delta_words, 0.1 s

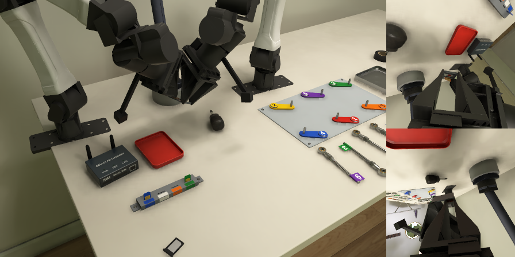R -50 425 699, 51 60 61, -76 -1 65, 14. L -8 434 684, -65 76 -2, -56 -50 -66, 31. Camera 549, 0 60 80, 100 0 0

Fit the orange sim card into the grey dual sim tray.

R right 2 down 1 tipaway 0 close 2 L right 0 tipaway 0 close 10
